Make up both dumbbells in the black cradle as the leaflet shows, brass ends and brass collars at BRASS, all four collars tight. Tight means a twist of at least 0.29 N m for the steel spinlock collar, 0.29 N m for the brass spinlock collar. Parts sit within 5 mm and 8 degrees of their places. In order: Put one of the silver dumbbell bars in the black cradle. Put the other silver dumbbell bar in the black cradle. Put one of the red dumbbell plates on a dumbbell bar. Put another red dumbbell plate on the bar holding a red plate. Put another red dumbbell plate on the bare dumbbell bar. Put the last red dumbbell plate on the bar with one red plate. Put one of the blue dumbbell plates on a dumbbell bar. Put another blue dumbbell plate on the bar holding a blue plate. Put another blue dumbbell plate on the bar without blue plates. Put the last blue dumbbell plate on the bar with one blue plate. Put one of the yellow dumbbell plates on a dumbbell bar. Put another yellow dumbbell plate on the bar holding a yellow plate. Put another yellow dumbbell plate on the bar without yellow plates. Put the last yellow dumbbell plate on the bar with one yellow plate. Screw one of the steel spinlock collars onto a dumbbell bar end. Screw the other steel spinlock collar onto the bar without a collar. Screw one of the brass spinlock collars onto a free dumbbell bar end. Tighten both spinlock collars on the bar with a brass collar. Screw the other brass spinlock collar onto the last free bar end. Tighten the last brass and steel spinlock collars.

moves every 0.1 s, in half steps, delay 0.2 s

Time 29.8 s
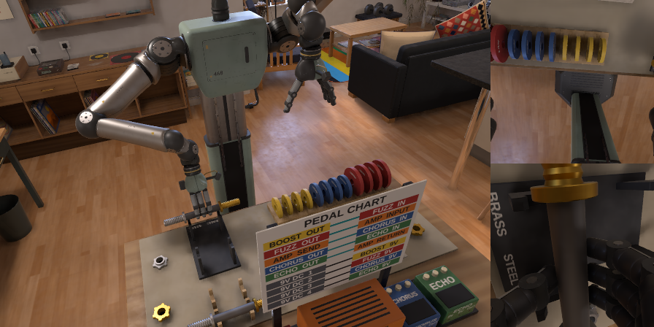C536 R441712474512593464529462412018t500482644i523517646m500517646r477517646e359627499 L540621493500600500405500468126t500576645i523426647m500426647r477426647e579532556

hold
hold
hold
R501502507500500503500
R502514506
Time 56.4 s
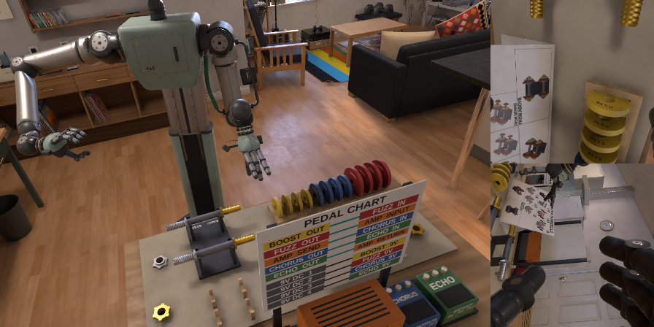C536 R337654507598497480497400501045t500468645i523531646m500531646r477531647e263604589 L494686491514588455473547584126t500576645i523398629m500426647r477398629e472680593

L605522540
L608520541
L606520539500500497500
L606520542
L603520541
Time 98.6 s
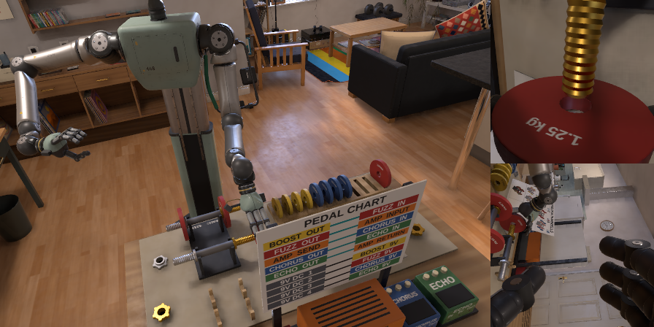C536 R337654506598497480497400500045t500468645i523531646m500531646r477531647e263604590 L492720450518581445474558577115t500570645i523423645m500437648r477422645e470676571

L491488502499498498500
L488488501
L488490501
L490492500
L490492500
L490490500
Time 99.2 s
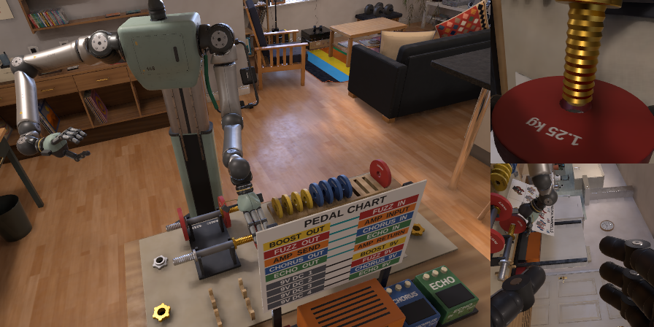C536 R337654506598497480497400500045t500468645i523531646m500531646r477531647e263604590 L490720449519581445474559577115t500570645i523423645m500437648r477422645e471676571

L484490499
L475490497
L464490493
L454490490
L450490488
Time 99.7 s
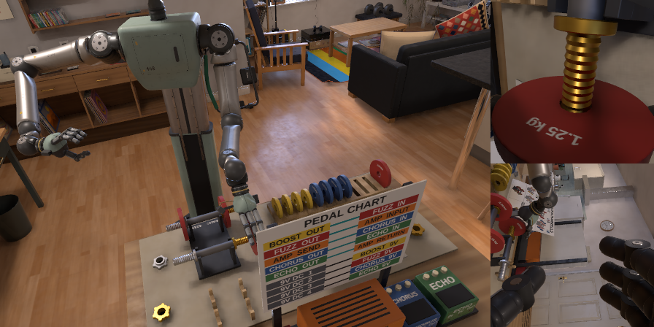C536 R337654506598497480497400500045t500468645i523531646m500531646r477531647e263604590 L486720448519581445474559577115t500570645i523423645m500437648r477422645e470676570

L453490488
L461490492
L478490497
hold
hold
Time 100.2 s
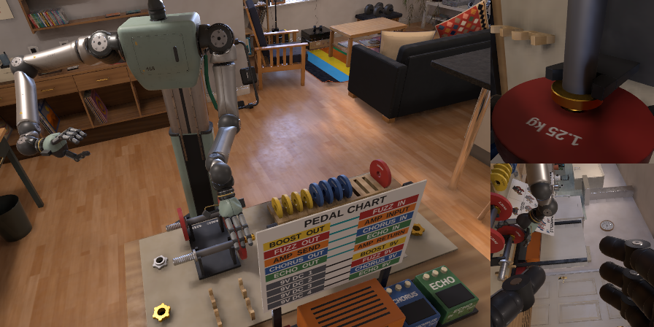C536 R337654506598497480497400500045t500468645i523531646m500531646r477531647e263603590 L474720444520581445474559577115t500570645i523423645m500437648r477422645e468674565

hold
hold
L500496503t500475504m500532501
Lt500492502m500511502
Lt500501500m500499500
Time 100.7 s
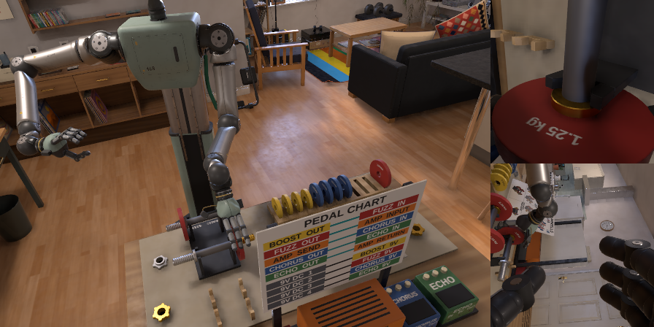C536 R337654506598497480497400500045t500468645i523531646m500531646r477531647e263603590 L473720443519581445474559577115t500570645i523423645m500437648r477422645e467674565

hold
Lt500499501m500499500
Lt500499501m500499500
Lt500501501m500497500
Lt500503501i500492496m500493500r500492496
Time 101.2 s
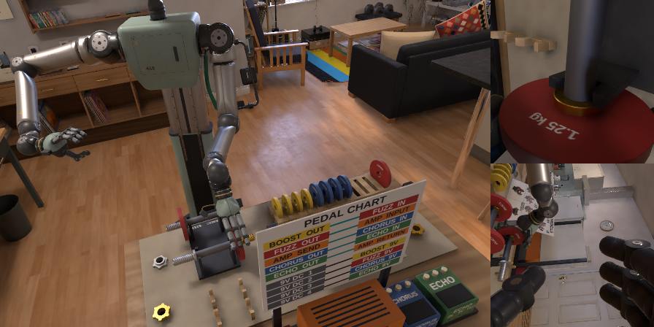C536 R337654507598497480497400501045t500468645i523531646m500531646r477531647e263604590 L472719443519581444475559577121t500574644i523423645m500435648r477422645e467674564

L504500505i500486492m500493500r500486492
Li500486492m500495499r500485491
Li500487492r500487491
Lt500499501i500490493m500499499r500488491
L504498505i500491493r500491493
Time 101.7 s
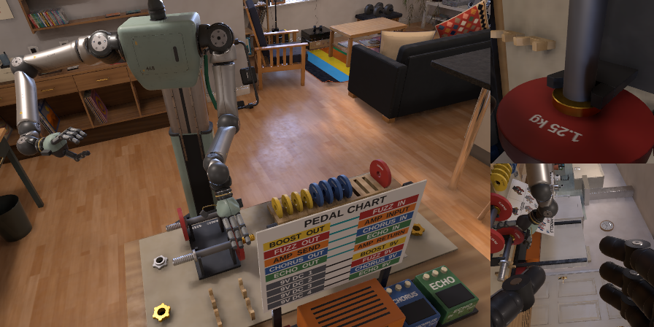C536 R337654507598497480497400501045t500468645i523531646m500531646r477531647e263604590 L473720444519581444474559577126t500577644i523409638m500427647r477409638e467674564

L512488516t500498501i500493495m500499500
L522476528r500497498
L517464548
L508454565
L510452581507500502500t500500499
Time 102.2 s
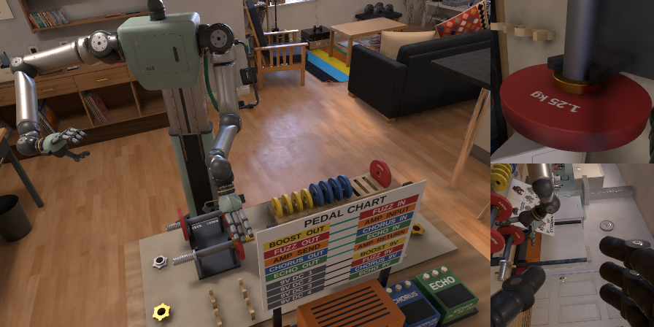C536 R337654506598497480497400500045t500468645i523531646m500531646r477531647e263604590 L475717447519581445474559577126t500576645i523398630m500426647r477398630e469675567

L523460591514500505500
L543476591521502507500
L560490590527502509500
L572496586531500511500
L579496583529500511500
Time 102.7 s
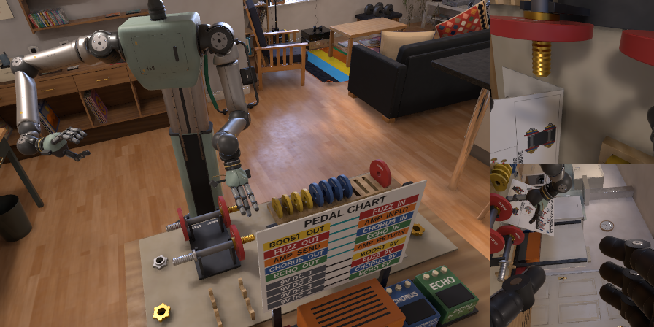C536 R337654507598497480497400501045t500468645i523531646m500531646r477531647e263604589 L482706470516587453473550583126t500572646i523398629m500426647r477398629e479678581

L586496575521500507500
L593498567512500503500t500501500
L599500559
L603500551
L605500547
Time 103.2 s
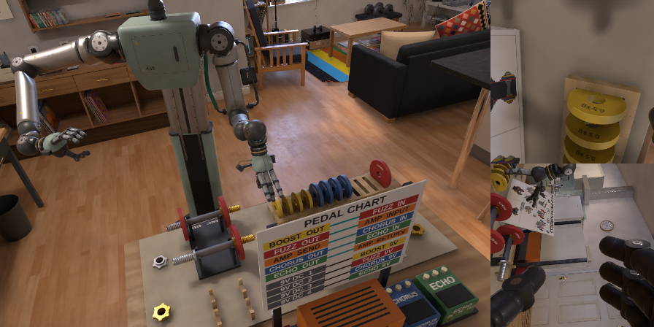C536 R337654507598497480497400501045t500468645i523531646m500531646r477531647e263604589 L504706490510595470471532590126t500576645i523398629m500426647r477398629e477679588

L605500547
L607500546
L607500546
L604500546
L606500545
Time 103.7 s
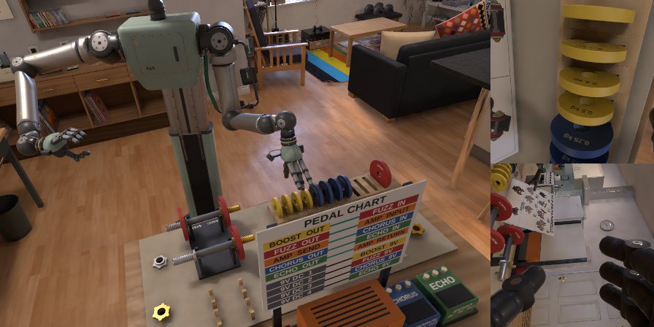C536 R337654507598497480497400500045t500468645i523531646m500531646r477531647e263604589 L532706503509595470471531590126t500576645i523398629m500426647r477398629e471679584

L606498545
L606498545498500497500
L606500545495500496500
L603500544495498496500
L606500545495498496500
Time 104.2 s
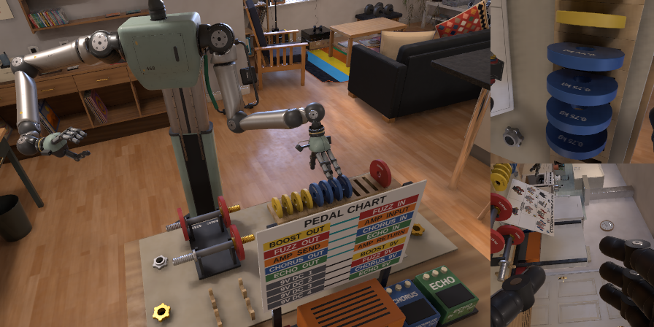C536 R337654507598497480497400501045t500468645i523531646m500531646r477531647e263604589 L557706514510595469471532590126t500576645i523398629m500426647r477398629e477676573

L606500545495500496500
L606500545495500496500
L606500545495498496500
L604498543493498498500
L604498543493500498500
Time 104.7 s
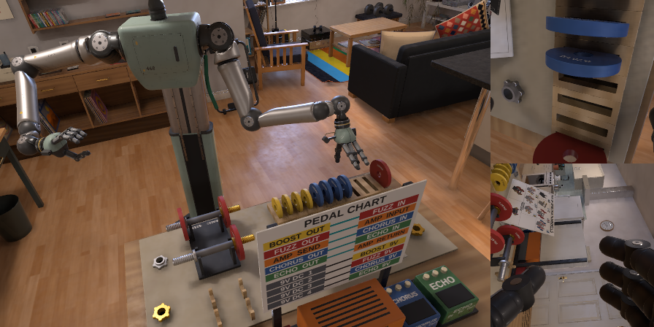C536 R337654507598497480497400501045t500468645i523531646m500531646r477531647e263604589 L585706525511592464472538588126t500576645i523398629m500426647r477398629e492669563

L602498543495500496500
L596500542495500496500
L580498534495498496500
L558498526
L527498515499500498500
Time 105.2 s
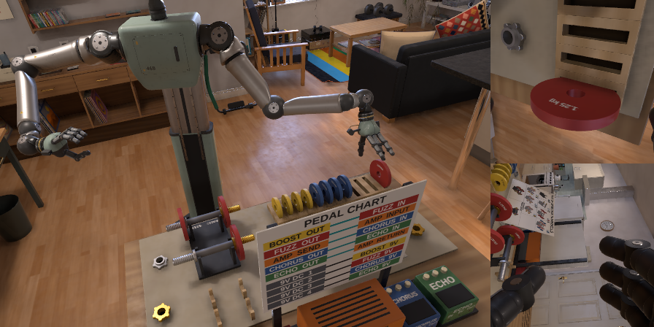C536 R337653507598497480497400501045t500468645i523531646m500531646r477531647e263604589 L615706536513590458472544585126t500576645i523398629m500426647r477398629e515657563

L508496507
hold
hold
hold
hold
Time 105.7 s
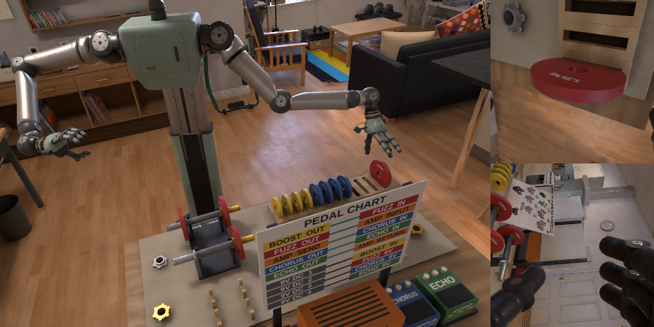C536 R337654507598497480497400500045t500468645i523531646m500531646r477531647e263604589 L621706539514589457473545585126t500576645i523398629m500426647r477398629e523652566

L498500504
hold
L497500502
hold
hold
hold
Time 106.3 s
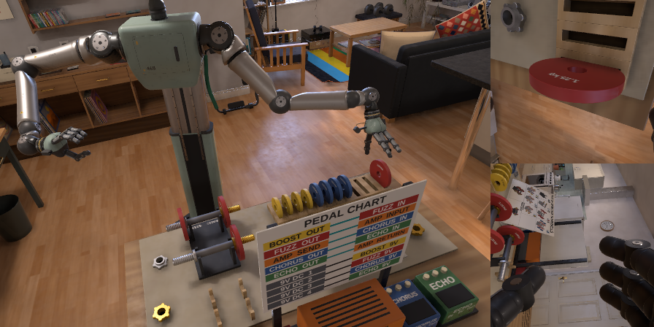C536 R337653507598497480497400501045t500468645i523531646m500531646r477531647e263604589 L620706539514589457472545585126t500576645i523398629m500426647r477398629e522653566

L501514494503500500500
L503532488507500502500
L505544481510500503500
L507550477508500501500e526478500
L507552477506500501500
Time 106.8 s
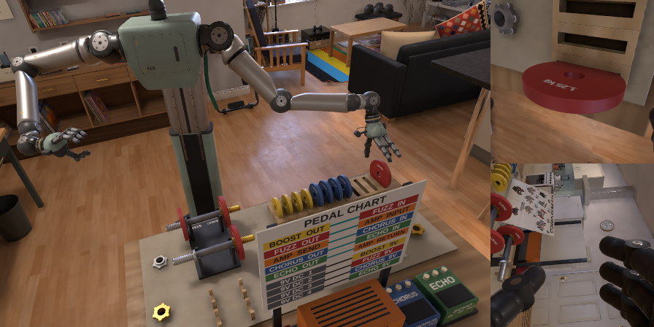C536 R337654507598497480497400501045t500468645i523531646m500531646r477531647e263604589 L621710537513590459472543586126t500576645i523398629m500426647r477398629e523652566

L506546482
L505540486
L503532488
L502518493
hold
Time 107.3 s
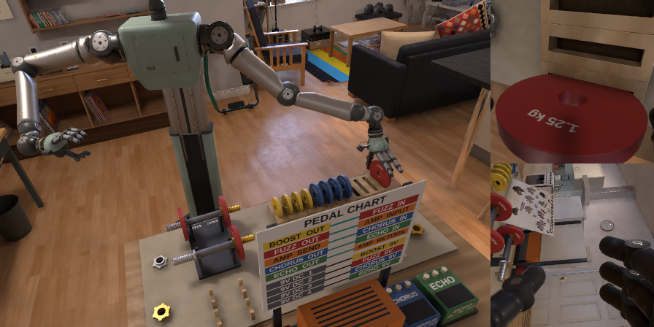C536 R337653507598497480497400501045t500468645i523531646m500531646r477531647e263604589 L623724531512592463472539588126t500576645i523398629m500426647r477398629e530645568

hold
hold
hold
hold
L497496502
hold
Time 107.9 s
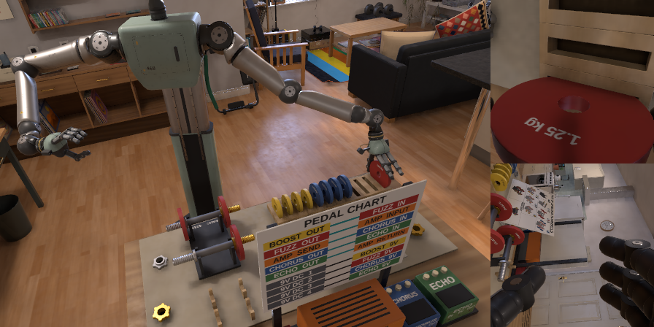C536 R337654507598497480497400500045t500468645i523531646m500531646r477531647e263604589 L623726530512592463472539588126t500576645i523398629m500426647r477398629e532643569

hold
hold
L500498500t500496500m500504500
L500500500t500493500m500507500
Lt500490500m500509500
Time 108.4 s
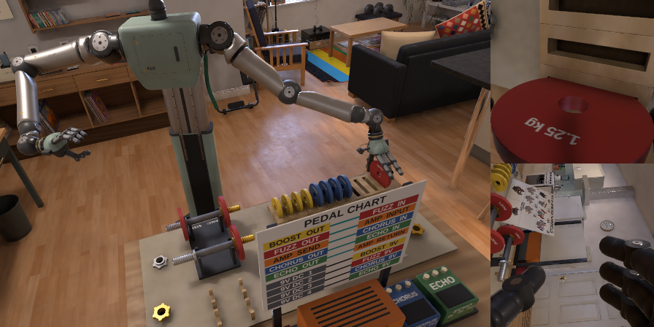C536 R337653507598497480497400501045t500468645i523531646m500531646r477531647e263604589 L623726531512592463472539588126t500576645i523398629m500426647r477398629e531644569

L498500501t500494500m500510499
L498500501t500497502m500505502
Lt500486505i500504503m500522505r500503502
L498500501t500474506i500506505m500539504r500506505
Lt500470504i500506505m500544501r500506505
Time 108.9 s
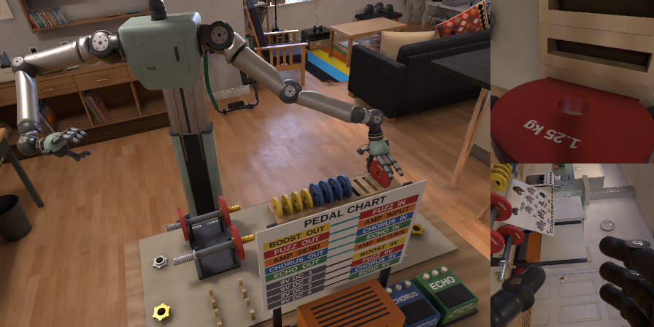C536 R337653507598497480497400501045t500468645i523531646m500531646r477531647e263604589 L623726530512592463472539588119t500570645i523398629m500434647r477398629e532643569

L500502500t500470503i500506505m500545500r500506505
L500500500i500506505r500506505
L500484500i500507505m500546500r500507505
L498464501i500507504r500507505
L500442503
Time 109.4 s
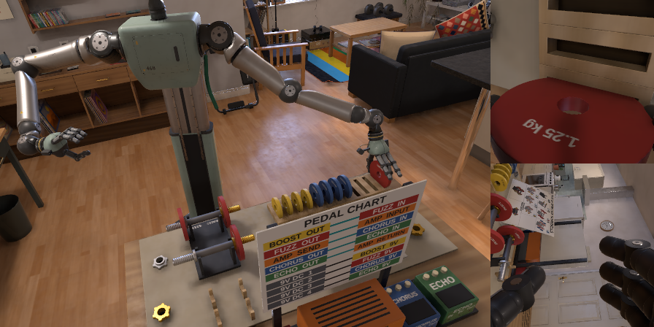C536 R337654507598497480497400501045t500468645i523531646m500531646r477531647e263604589 L623726530512592463472539588115t500568646i523407637m500435648r477406637e532643569

L499420506i500505503r500504502
L495392506i500507504r500501501
L491382505r500501501
L471394495i500504502m500544500r500502501
L444414483498500501500i500502501r500500499
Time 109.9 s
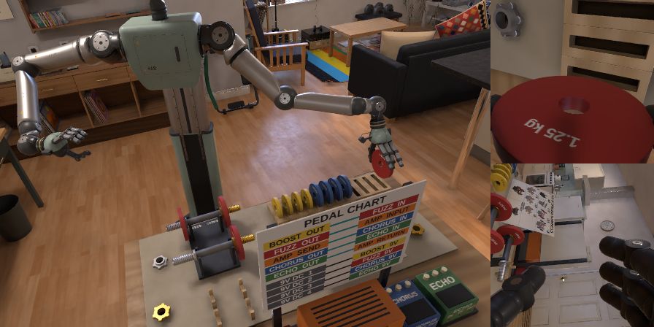C536 R337653507598497480497400500045t500468645i523531646m500531646r477531647e263604590 L623709530512592463472539588115t500568645i523417643m500436648r477413641e526648565

L418442473497500500500
L403466469
L394480468497500500500
L397480469
L400482469497500500500
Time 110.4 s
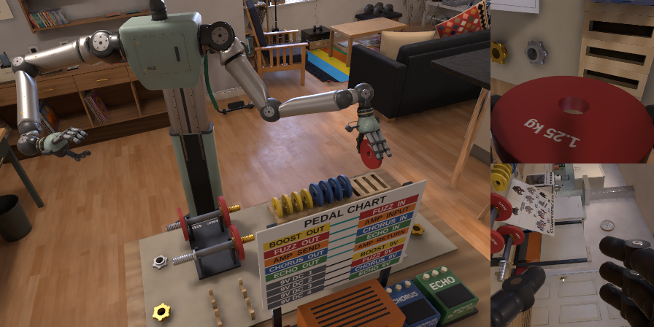C536 R338653506598497480497400500045t500468645i523531646m500531646r477531647e263604589 L607695525513592463471539587115t500568645i523419644m500436648r477417644e512658561

L397484469
L397486466497502500500
L399484467e438530521
L396484467497500500500e441528528
L397482469e446524532
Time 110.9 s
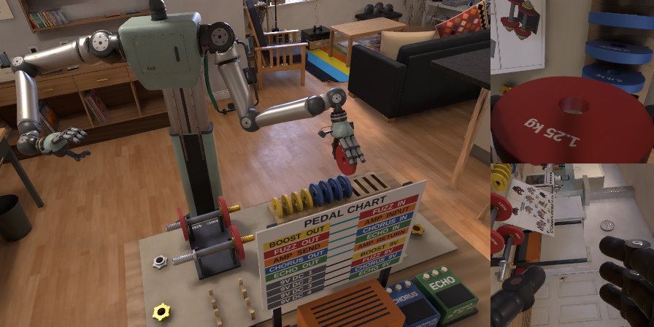C536 R337653506598497480497400500045t500468645i523531646m500531646r477531647e263604590 L577693514513591461472541587115t500568645i523420644m500436648r477417644e491669562

L399482467497500500500e450520534
L399484467e458518538
L399484467497500500500e466516541
L399484467496502501500e478514543
L399484467
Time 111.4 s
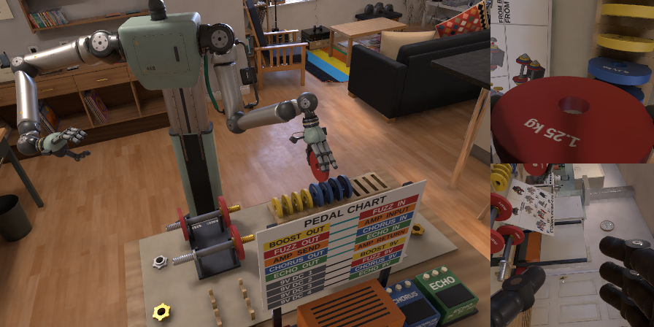C536 R337654506598497480497400500045t500468645i523531646m500531646r477531647e263604590 L549691504514590460472543586115t500569645i523420644m500436648r477417644e476676572

L399484467
L401484468497500500500
L403484469
L401482468497500500500
L403482466496500501500
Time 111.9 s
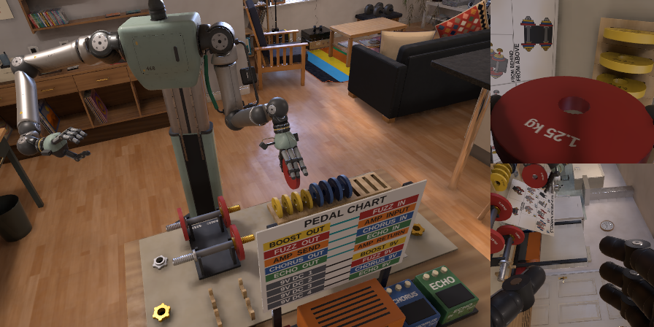C536 R337654506598497480497400500045t500468645i523531646m500531646r477531647e263604590 L522689494514590458472544585115t500569645i523420644m500436648r477417644e474679584

L403484466
L401484468497502500500
L401484463497502500500
L405486462496500501500
L407486458494500499500
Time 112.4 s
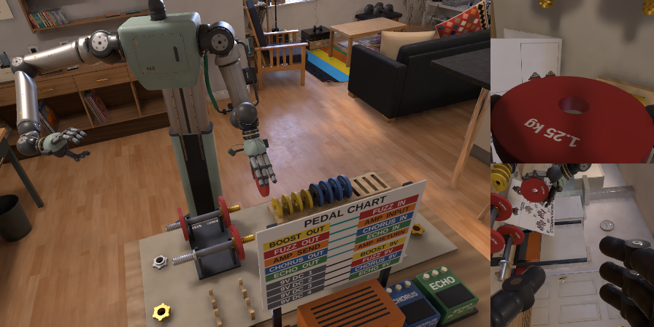C536 R337654506598497480497400500045t500468645i523531646m500531646r477531647e263604590 L494687484515589457473546584115t500569645i523420644m500436648r477417644e485678588

L407488456494502499500
L408488450493502501500
L410490449493500501500
L410490449493500498500
L415490452494500499500
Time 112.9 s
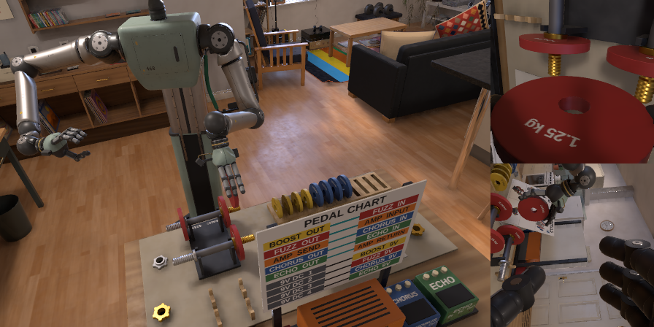C536 R337654506598497480497400500045t500468645i523531646m500531646r477531647e263604590 L468687471516587453473550583115t500569645i523420644m500436648r477417644e493673575

L449488471496500501500
L485486491
hold
hold
hold
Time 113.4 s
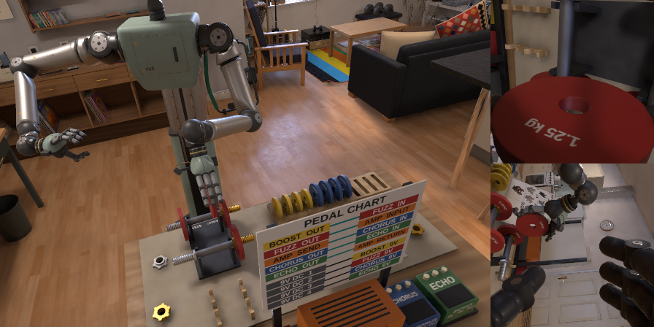C536 R337654506598497480497400500045t500468645i523531646m500531646r477531647e263603590 L454687463517585451473552581115t500569645i523420644m500436648r477417644e491669561

hold
L502490499
L503490500
hold
hold
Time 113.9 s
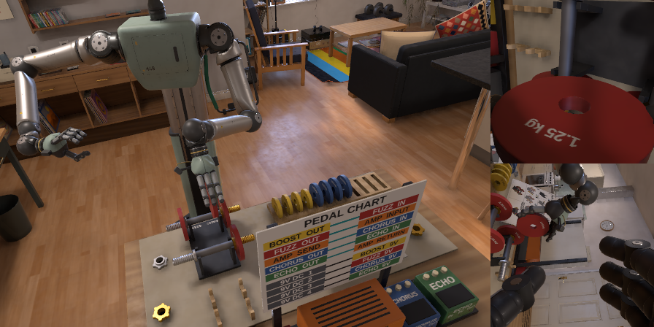C536 R337654506598497480497400500045t500468645i523531646m500531646r477531647e263604590 L454687462517585450473552581115t500569645i523420644m500436648r477417644e490669561

L464492483497500500500
L424494461494500499500
L402492449493502498500
L404494451493500498500
L405492452494500499500
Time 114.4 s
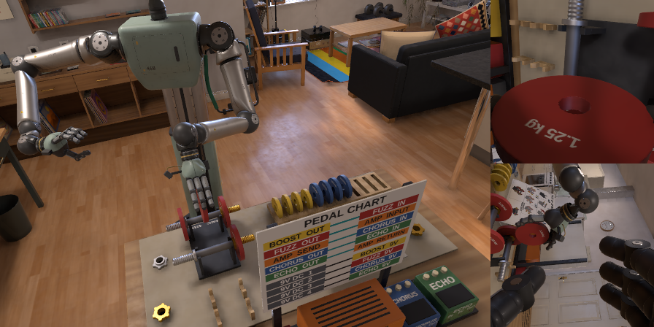C536 R337654507598497480497400500045t500468645i523531646m500531646r477531647e263603590 L444688457517584448474554580115t500569645i523420644m500436648r477417644e487667555

L415490459494502499500
L431490470494502499500
L452492481
L475490491
L492490499498500501500
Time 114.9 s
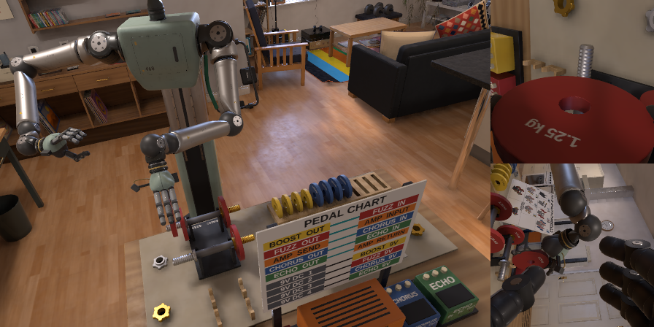C536 R337654506598497480497400500045t500468645i523531646m500531646r477531647e263603590 L422688444519581445475558577115t500569645i523420644m500436648r477417644e472659541

hold
hold
L502490506
Lt500469504i500501500m500542500
L501490507
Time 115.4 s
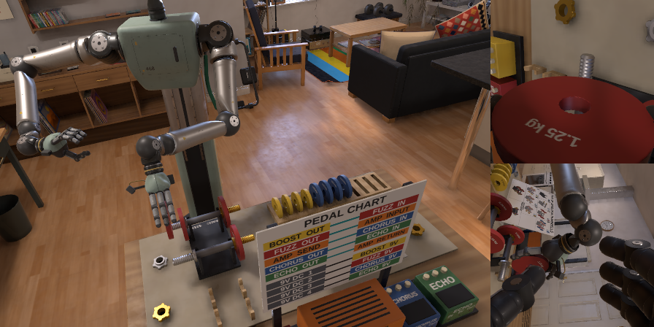C536 R337654506598497480497400500045t500468645i523531646m500531646r477531647e263603590 L420688443518581445475558577115t500569645i523420644m500436648r477417644e469658539

L502490509
Li500502501
hold
hold
hold
L491490485
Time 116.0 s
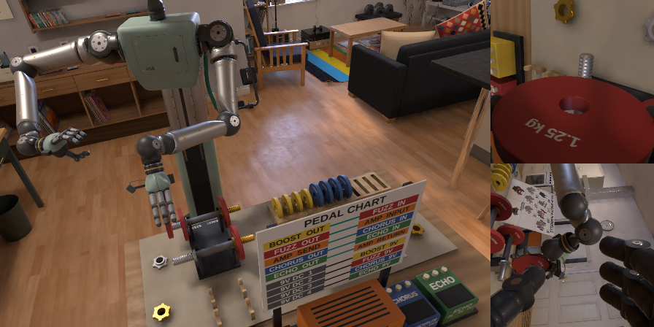C536 R337654506598497480497400500045t500468645i523531646m500531646r477531647e263603590 L420688443518581444475558577115t500569645i523422645m500436648r477417644e469658539

L479492460
L469506438
L470526432
L482556448
L501582472
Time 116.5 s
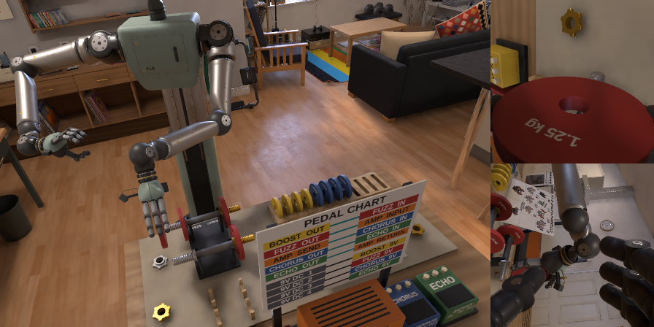C536 R337654506598497480497400500045t500468645i523531646m500531646r477531647e263603590 L415691433518581445475558577115t500569645i523423645m500436648r477417644e461655536

L513594490
L515588493
L512568496
L508548497497500500500
L503520500
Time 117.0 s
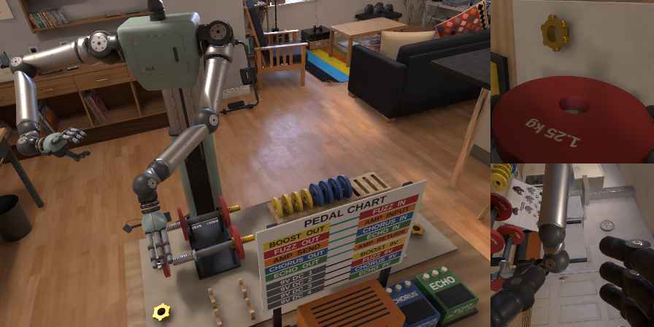C536 R337654506598497480497400500045t500468645i523531646m500531646r477531647e263603590 L416715425518582445475558577115t500569645i523423645m500436648r477417644e449652535

hold
hold
hold
hold
hold
